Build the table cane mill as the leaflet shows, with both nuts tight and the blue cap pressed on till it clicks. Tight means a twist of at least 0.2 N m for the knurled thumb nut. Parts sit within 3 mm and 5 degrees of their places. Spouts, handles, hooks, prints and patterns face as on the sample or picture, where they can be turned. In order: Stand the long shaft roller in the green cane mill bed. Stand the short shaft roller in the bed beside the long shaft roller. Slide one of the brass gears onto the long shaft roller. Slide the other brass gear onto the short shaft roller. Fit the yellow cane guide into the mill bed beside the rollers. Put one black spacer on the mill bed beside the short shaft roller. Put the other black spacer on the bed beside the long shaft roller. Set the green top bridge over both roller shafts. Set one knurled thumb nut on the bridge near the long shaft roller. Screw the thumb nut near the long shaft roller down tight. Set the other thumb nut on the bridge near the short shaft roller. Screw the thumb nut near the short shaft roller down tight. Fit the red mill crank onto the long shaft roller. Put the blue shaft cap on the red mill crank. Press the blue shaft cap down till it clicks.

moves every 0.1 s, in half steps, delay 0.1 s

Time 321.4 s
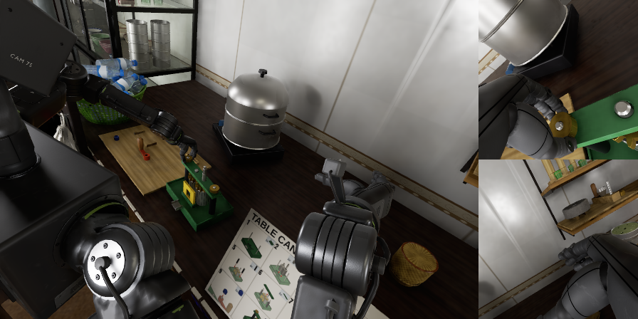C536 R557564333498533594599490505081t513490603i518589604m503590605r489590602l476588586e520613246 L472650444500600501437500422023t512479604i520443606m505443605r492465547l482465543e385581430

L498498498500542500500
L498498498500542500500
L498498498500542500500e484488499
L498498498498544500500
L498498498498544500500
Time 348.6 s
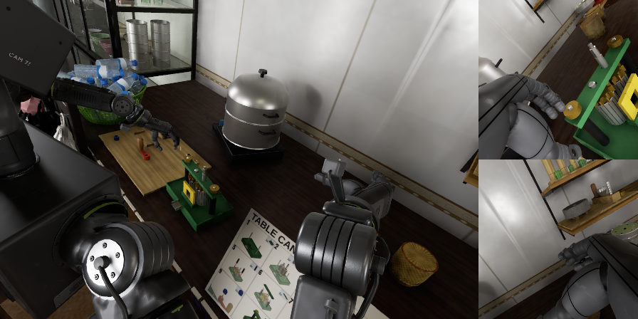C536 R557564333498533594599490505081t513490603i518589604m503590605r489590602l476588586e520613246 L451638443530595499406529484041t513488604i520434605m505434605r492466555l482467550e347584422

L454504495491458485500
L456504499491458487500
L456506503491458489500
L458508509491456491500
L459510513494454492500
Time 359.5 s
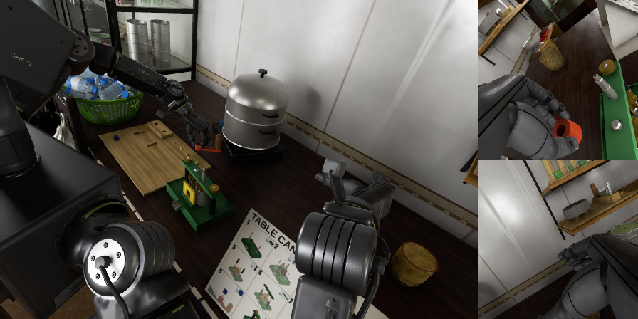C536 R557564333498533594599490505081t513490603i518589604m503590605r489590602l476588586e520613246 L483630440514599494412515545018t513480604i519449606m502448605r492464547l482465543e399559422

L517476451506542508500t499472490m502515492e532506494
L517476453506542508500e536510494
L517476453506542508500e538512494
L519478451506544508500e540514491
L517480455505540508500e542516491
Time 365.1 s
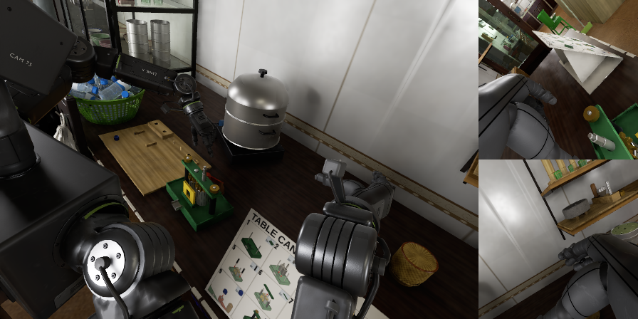C536 R557564333498533594599490505081t513490603i518589604m503590605r489590602l476588586e520613246 L486621424513599496430512571055t512506604i513415605m505463563r492467555l482467550e397563424

L471520550493460516500t500496501i500505501
L471522548493460514500t500490501i500511501
L471524548493460514500t500487500i500513500
L469524548493458516500t500490500i500511500
L469526550495458516500t500491500i500510500e490506505
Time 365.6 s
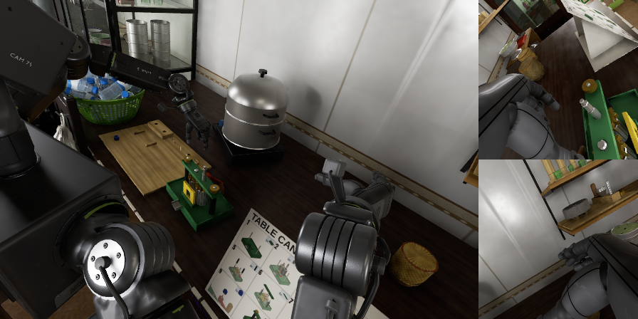C536 R557564333498533594599490505081t513490603i518589604m503590605r489590602l476588586e520613246 L480627435502600493411505545036t512494605i513428605m505463563r492467555l482467550e394561425

L471526550495458516500t500491500i500505500e486514507
L471528550495460514500t500497500i500505500e489518509
L471530548493460514500t500498500i500503500e492518506
L469530548493460514500t500497500i500503500e494518506
L469532548493458516500t500498499i500504499m500500499e500514504
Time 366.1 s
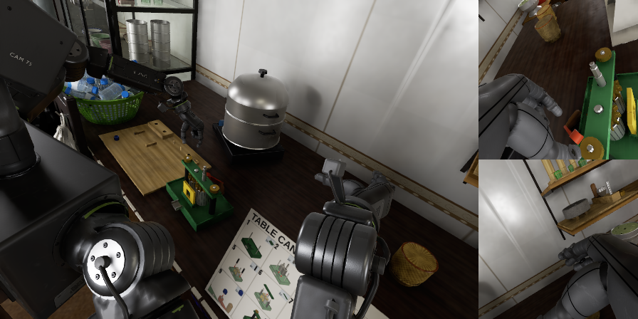C536 R557564333498533594599490505081t513490603i518589604m503590605r489590602l476588586e520613246 L474633446493599487401495514025t512487605i513436606m505463563r492467555l482467550e391565426

L469532548493458516500t501488498i501513498m500500498r500499499l500500498
L471532550493460516500t500499500i500499500m500500499r500500501l501500500
L471532548495460516500i499496501m500500501r500500501
L471532548495460514500m500500501l500500501
L473530546495462514500
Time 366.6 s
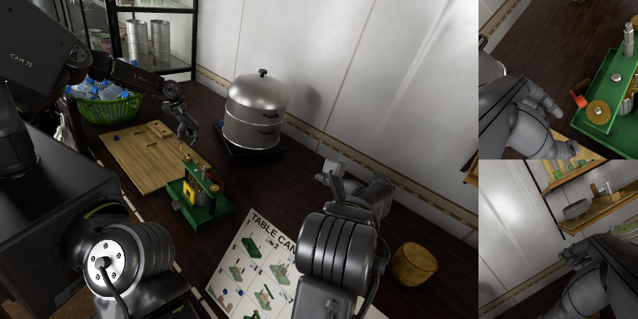C536 R557564333498533594599490505081t513490603i518589604m503590605r489590602l476588586e520613246 L467641457486597478403483483021t512484605i513437606m505463562r492466556l482467550e393567426

L476524538495470512500e510520503
L482518527497478508500e506520506
L487510515498486504500e498514504
L492504506
hold
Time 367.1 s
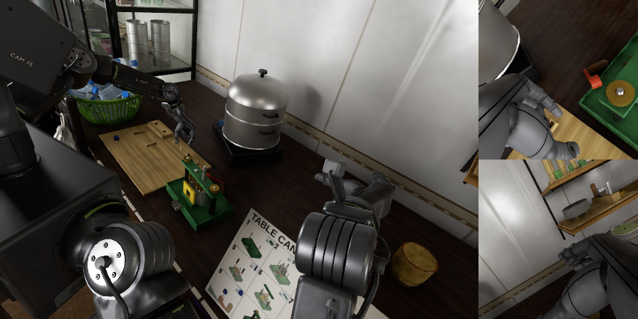C536 R557564333498533594599490505081t513490603i518589604m503590605r489590602l476588586e520613246 L464644463485595473408476469022t512484605i512437606m505463562r492466556l482467550e394570427

hold
hold
B501498495
B505491481
B511482463
B514475450
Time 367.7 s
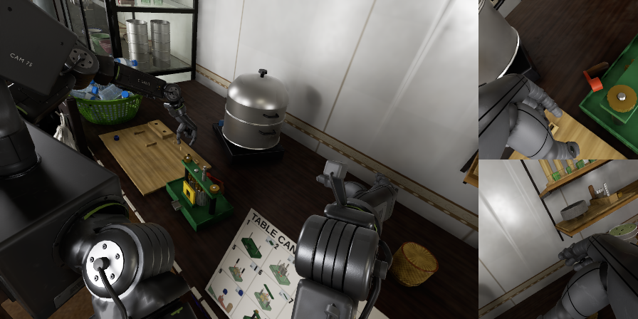C536 R559563328502533594599489501081t513490603i518589604m503590605r489590602l476588586e521613240 L471644461484595473407477472022t512484605i512437606m505463562r492466556l482467550e405570428

B515473446
B513476452
B509483466
B504493485
hold
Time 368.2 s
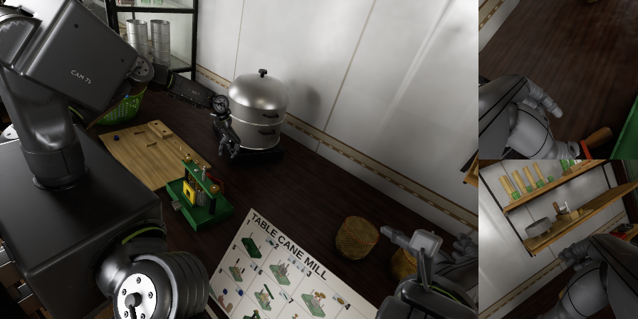C536 R576565302517533593598490485081t513490603i518589604m503590605r489590602l476588586e521613226 L511645449479595477404476488022t512484605i512437606m505463562r492466556l482467550e434570429

hold
hold
hold
hold
hold
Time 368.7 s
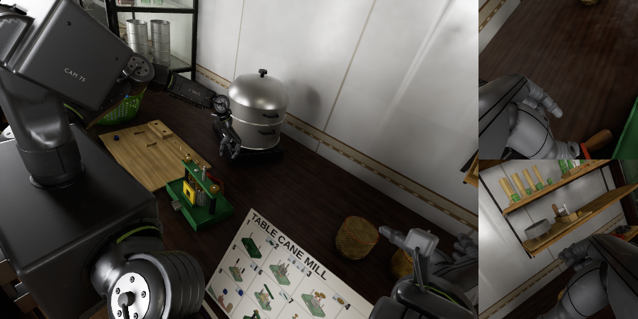C536 R575564304517533593598490485081t513490603i518589604m503590605r489590602l476588586e521613226 L510645450479595476404476487022t512484605i512437606m505463562r492466556l482467550e434570429

hold
hold
hold
hold
L498518498
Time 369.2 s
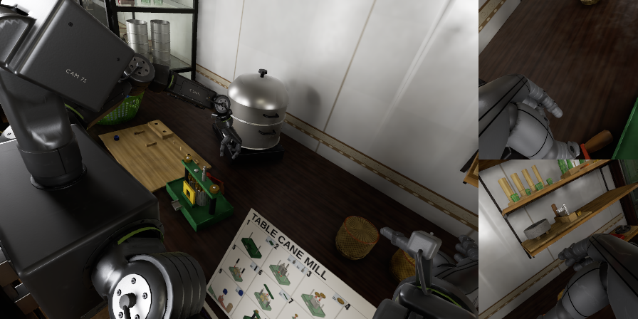C536 R574564304517533593598490485081t513490603i518589604m503590605r489590602l476588586e521613226 L510645450480595476404476487022t512484605i512437606m505463562r492466556l482467550e434570429

L498538498
L498570498
L498590498500500502500
L498604496
L498602494
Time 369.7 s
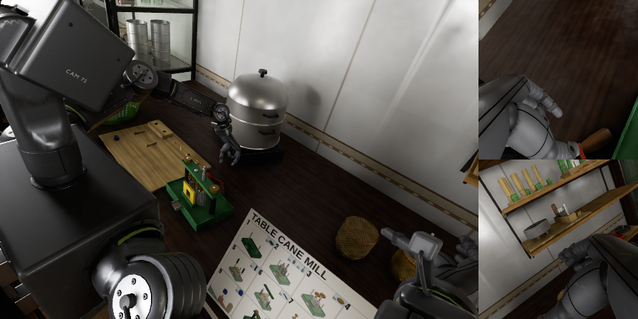C536 R574564304517533593598490485081t513490603i518589604m503590605r489590602l476588586e521613226 L510657450479595476404475488022t512484605i512437606m505463562r492466556l482467550e437579429

L495586492
L494562492
L494534494
hold
hold
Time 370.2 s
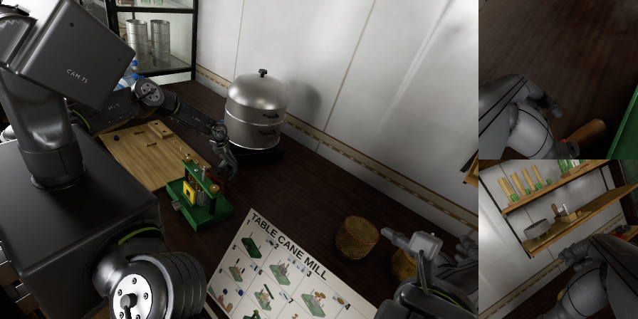C536 R574564304517533593598490485081t513490603i518589604m503590605r489590602l476588586e521613226 L509673448478595476404475488022t512484605i512437606m505463562r492466556l482467550e439588429

L498500500
hold
hold
L494514494
L489530489500500498500
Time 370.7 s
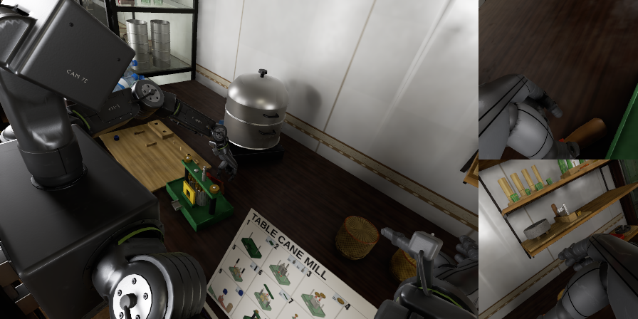C536 R574564304517533593598490485081t513490603i518589604m503590605r489590602l476588586e521613226 L509674448479595476404475487022t512484605i512437606m505463562r492466556l482467550e439588429

L487540485
L487542485
L489538487
L489532491
L494520494
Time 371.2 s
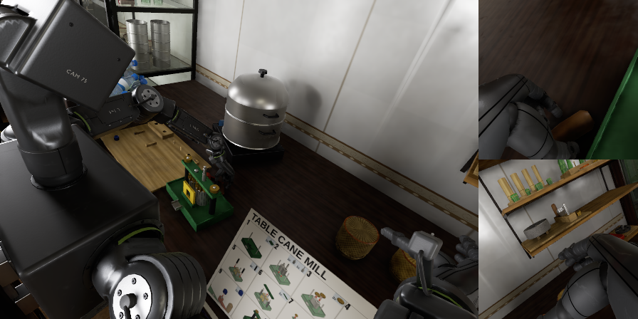C536 R574564304517533593598490485081t513490603i518589604m503590605r489590602l476588586e521613226 L507683445479595476404476488022t512484605i512437606m505463562r492466556l482467550e439593429

hold
hold
Lt500496500i500504500
Lt500494500i500507500
Lt500494500
Lt500495500i500507500
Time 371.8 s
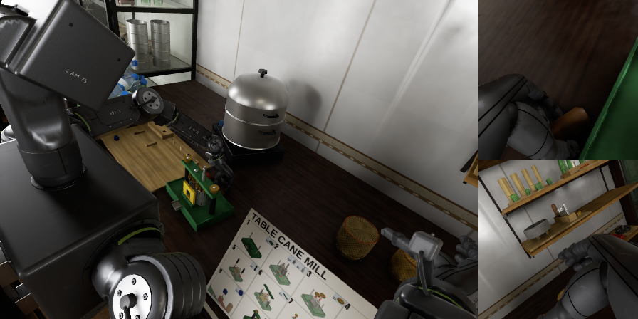C536 R574564303517533593598490485081t513490603i518589604m503590605r489590602l476588586e521613226 L507684445479595476404476488017t512481605i512441606m505463562r492466556l482467550e439594429

Lt500495500i500502500
Lt500496499i501506498
Lt501488496i502515495m500500498r500500498l500500498
Lt502480493i504523492m500500497l501500498
Lt503476491i505524490r500500497
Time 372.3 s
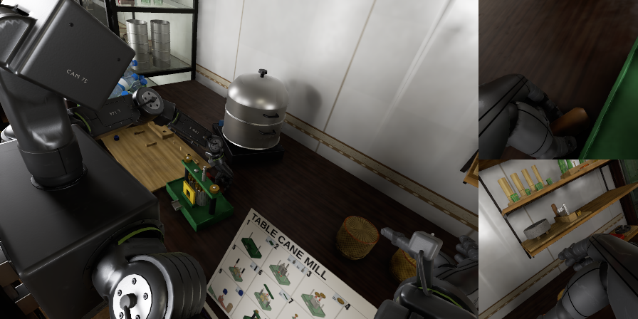C536 R574564304517533593598490485081t513490603i518589604m503590605r489590602l476588586e521613226 L507684445479595476404476488011t512477604i513445605m505463561r492466554l482467549e439594429

Lm500500497l501499498
Lr500500498
Lm500500497r500500498l500500498
Lr500500498l500500498
hold
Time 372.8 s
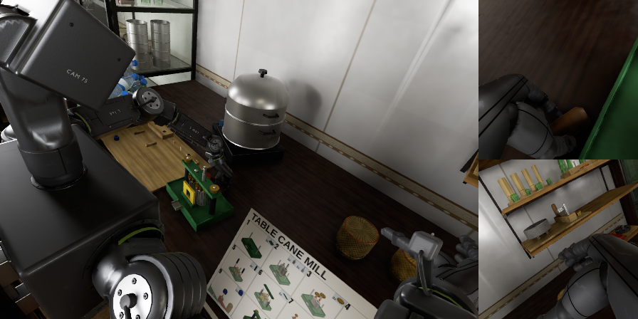C536 R574564304517533593598490485081t513490603i518589604m503590605r489590602l476588586e521613226 L507684445479595476404476488010t513477604i512446605m505463557r492466551l483467546e439594429

Li504523491m500500498r500500498l500500498
L498488500
L500478502498498496500
L500468504494498494500i497524490m500500498r500499498l500499499
L502464506489496491500t508478492
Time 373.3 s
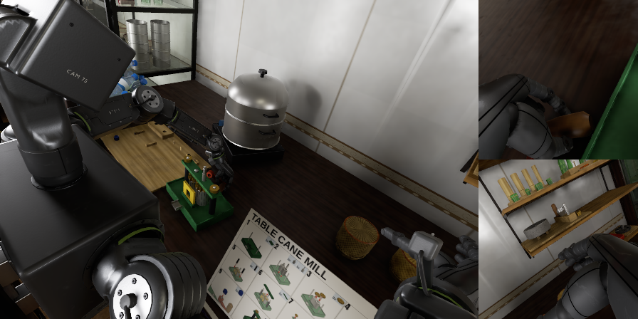C536 R575564304517533593598490485081t513490603i518589604m503590605r489590602l476588586e521613226 L507681445481595475404477487008t507476603i520447606m505463554r492466549l482467544e437592429

L502458506487496489500t511478492m500499498
L503454508485494487500
L499450514485494485500i504522491r499499499l500499499
L495448520483494483500
L486448531483494483500t501476491
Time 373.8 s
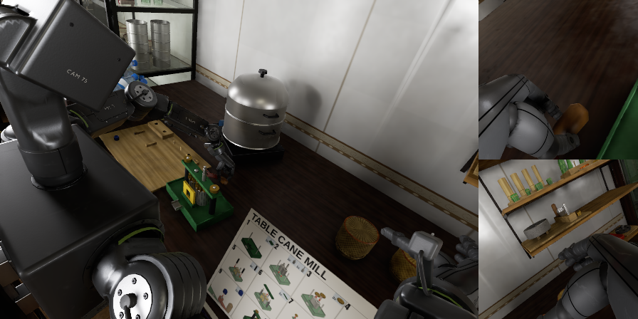C536 R574564304517533593598490485081t513490603i518589604m503590605r489590602l476588586e521613226 L508671448492593464402486485011t516478604i515446606m505462552r491465547l482465543e431591432

L477448542485494485500
L467450550485494485500
L461452553485496487500
L449460555487496487500
L437470556489496489500
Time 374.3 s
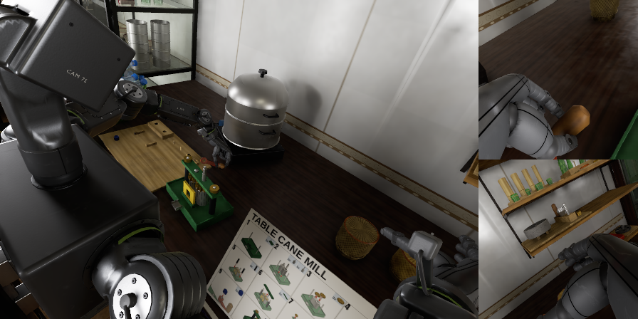C536 R574564304517533593598490485081t513490603i518589604m503590605r489590602l476588586e521613226 L502661458503588453402495482011t514477604i516446606m505462552r491465547l482465543e424593434

L425484557489496491500
L417492553492498493500
L411500546494498494500
L408502534494498494500
L403504516t505476491i501523490r500499500
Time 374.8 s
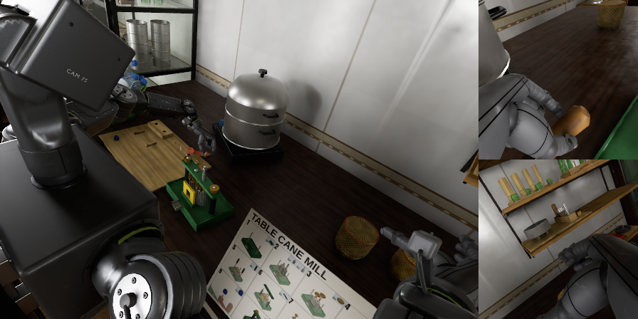C536 R574564304517533593598490485081t513490603i518589604m503590605r489590602l476588586e521613226 L484659469510585448402500480011t514477604i516446606m505462552r491465547l482465543e415597435

L400506500
L401506486
L403508480500500500500i504521492
L413518480
L425528481
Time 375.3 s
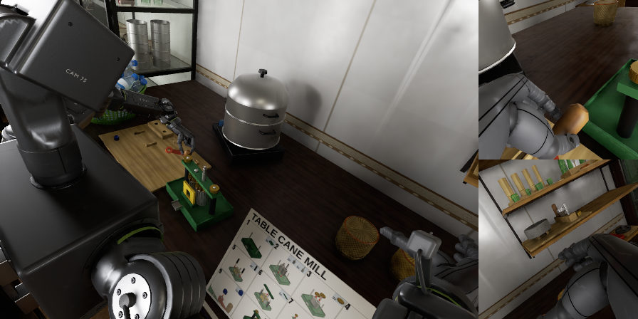C536 R574564304517533593598490485081t513490603i518589604m503590605r489590602l476588586e521613226 L463662468511584447402501480011t516478604i515446606m505462552r491464547l482465543e395595435

L449538487t501476491i501523490
L471540492
L488528497
L496514498t507476491i496524489
L498502498t510476491
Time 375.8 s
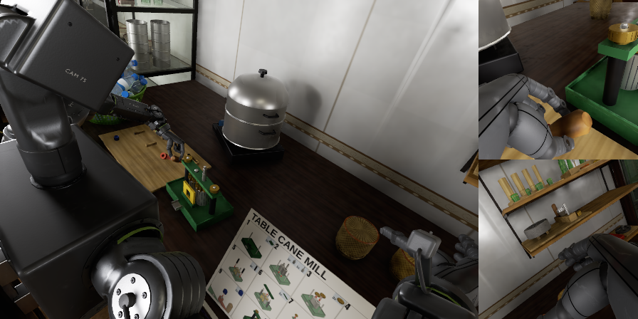C536 R574564304517533593598490485081t513490603i518589604m503590605r489590602l476588586e521613226 L456669466511584447402500480010t510477604i520447606m505462552r491464547l482465543e392598434

hold
Lt509476491i500523490
Li501522491
hold
L500498498t501475490
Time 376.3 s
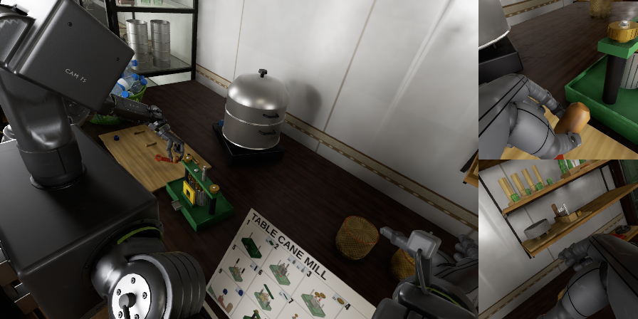C536 R574564304517533593598490485081t513490603i518589604m503590605r489590602l476588586e521613226 L456669466511584447402500480011t518478605i522447606m505462552r491464547l482465543e391598434

L502498498i496524488
Lt505475490i494525488
Lt508476491i497524489
Li502521492
hold
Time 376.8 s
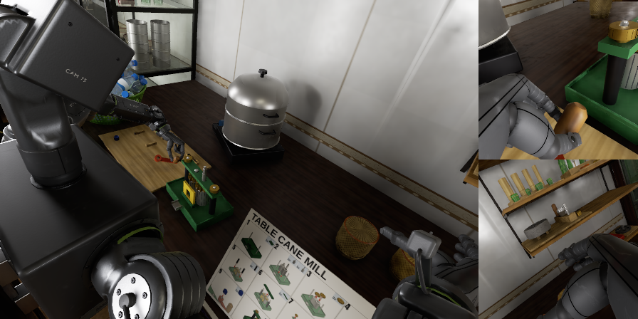C536 R574564304517533593598490485081t513490603i518589604m503590605r489590602l476588586e521613226 L457669466511584447402500480010t521478604i513447605m506462552r491464547l482465543e392598434

Lt499475491i504519492
L494498496498500498500
L487500489494500492500t497477491i504521491
L479502481487498485500i502524490
L472504472481498479500
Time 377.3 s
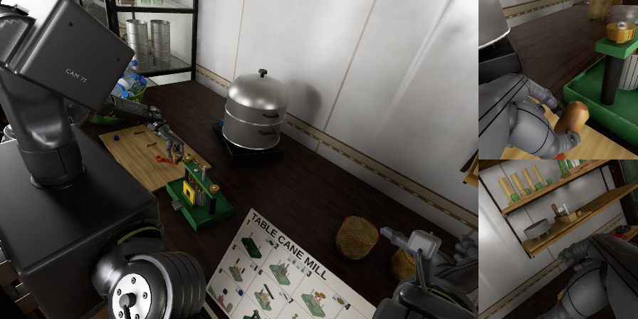C536 R574564304517533593598490485081t513490603i518589604m503590605r489590602l476588586e521613226 L455669465515581444402504480010t515476604i517445606m505462552r491464547l482465543e390600433

L466508466478498475500
L464510464478498473500i504522491
L464510466478498475500
L466512468481498477500
L470516470485498483500
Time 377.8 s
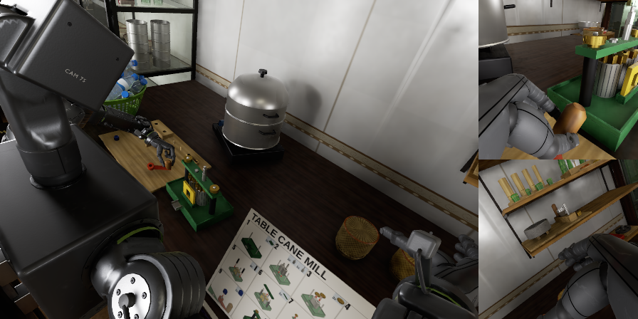C536 R574564304517533593598490485081t513490603i518589604m503590605r489590602l476588586e521613226 L449671458528568433404517477010t516477604i513446605m506462552r491464547l482465543e385605431

L474518472487498487500
L481514477491498491500
Lt501477491i504523491
hold
L498498498500502500500
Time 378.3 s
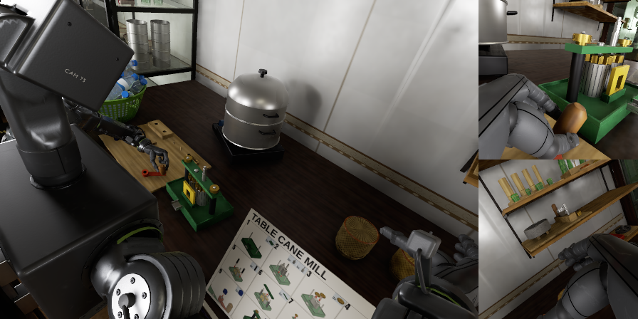C536 R574564304517533593598490485081t513490603i518589604m503590605r489590602l476588586e521613226 L445674453535560428406523474010t517477604i515445606m505462552r491464547l482465543e382609429

hold
hold
hold
L500502498t499477492i501524490
L500504498
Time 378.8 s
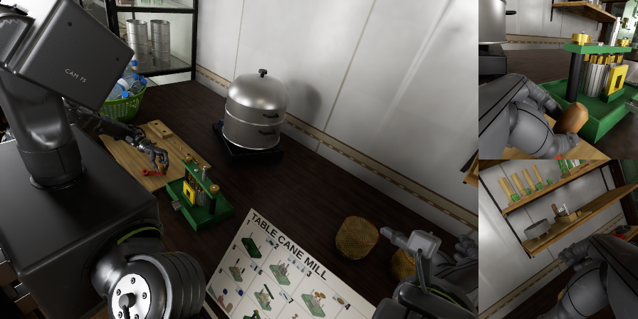C536 R574564304517533593598490485081t513490603i518589604m503590605r489590602l476588586e521613226 L444674453534560428406523474010t517477604i516445606m505462552r491464547l482465543e382609429

L500508498
L498508500
L498510500
L498510498
L498508500
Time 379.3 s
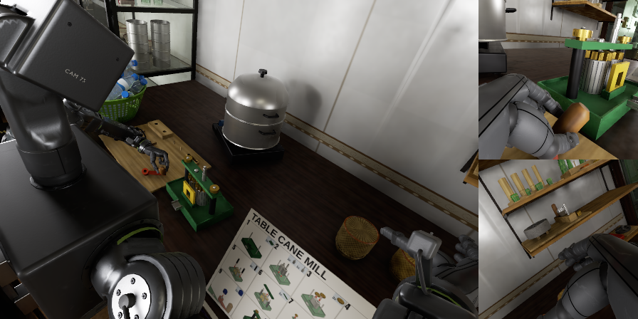C536 R574564304517533593598490485081t513490603i518589604m503590605r489590602l476588586e521613226 L445676453534561428406523474010t517476604i516445606m505462552r491464547l482465543e384611429

L496504506
L497500510
L497500512
L499500514
L500500496
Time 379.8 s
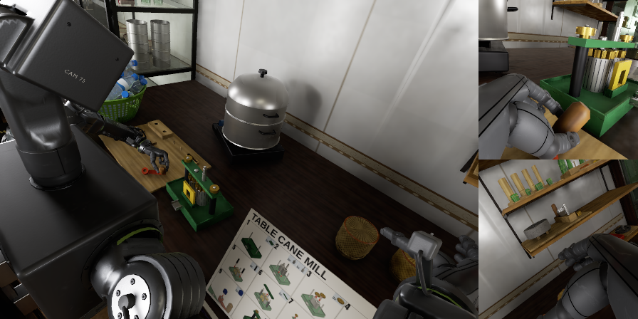C536 R574564304517533593598490485081t513490603i518589604m503590605r489590602l476588586e521613226 L444677455534561428406523474010t518476604i516445606m505462552r491464547l482465543e386612429

hold
hold
hold
hold
hold
